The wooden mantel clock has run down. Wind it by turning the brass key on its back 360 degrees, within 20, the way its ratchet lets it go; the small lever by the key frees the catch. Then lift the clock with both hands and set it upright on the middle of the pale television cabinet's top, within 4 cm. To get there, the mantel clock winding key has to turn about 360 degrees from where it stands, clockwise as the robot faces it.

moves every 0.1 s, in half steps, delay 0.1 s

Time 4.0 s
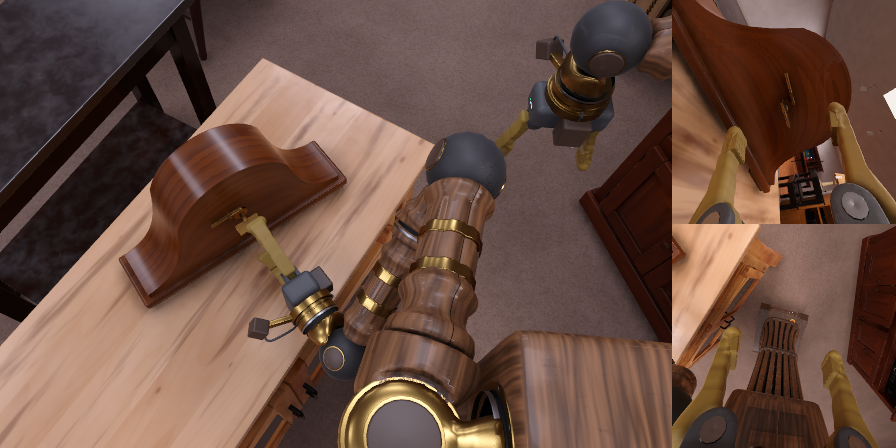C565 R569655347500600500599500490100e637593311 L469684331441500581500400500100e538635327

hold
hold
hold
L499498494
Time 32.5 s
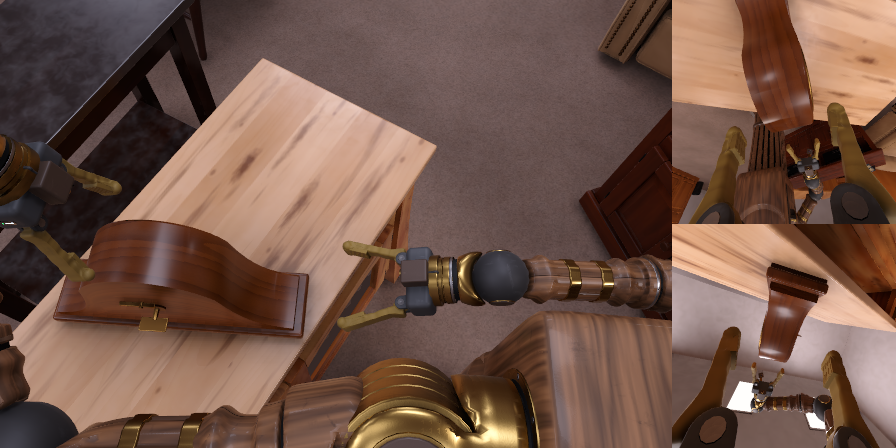C565 R501681311406533507493500400100e627664297 L428644316529596496509502600100e433618247

hold
hold
hold
hold
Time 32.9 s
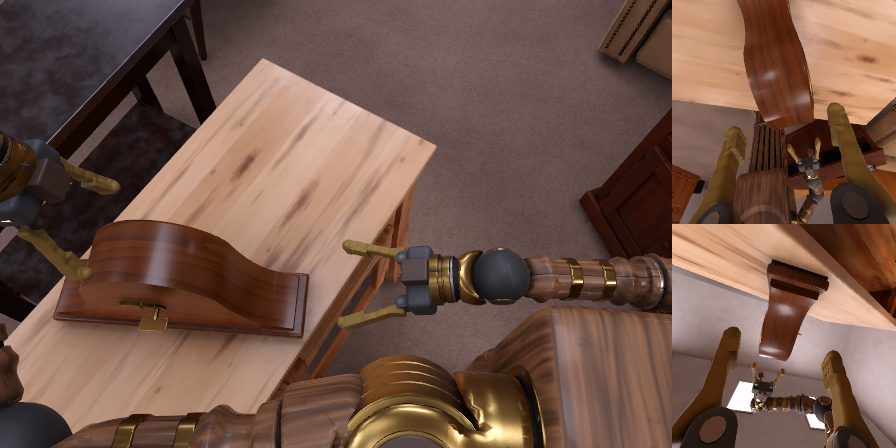C565 R501681311406533507493500400100e627664297 L428643316529596496509502600100e433617247

hold
hold
hold
hold
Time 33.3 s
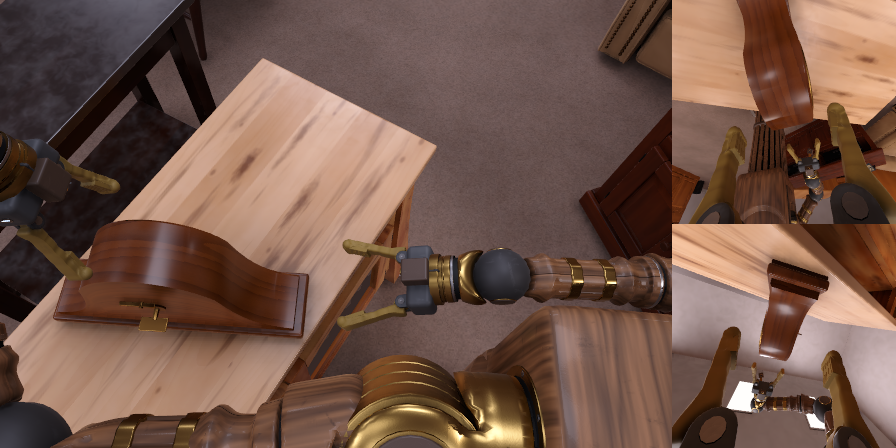C565 R501681311406533507493500400100e627664297 L428643316529596496509501600100e433617247

hold
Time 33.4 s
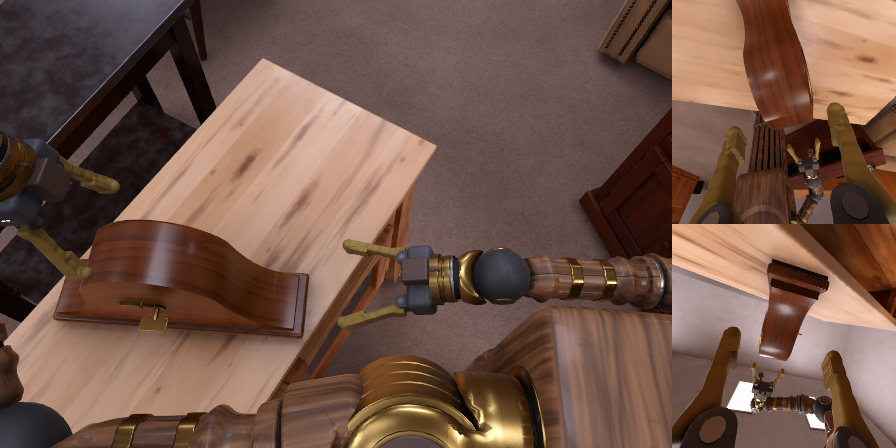C565 R501681311406533507493500400100e627664297 L428643316529596496509501600100e433617247

hold
hold
hold
L501498496
done
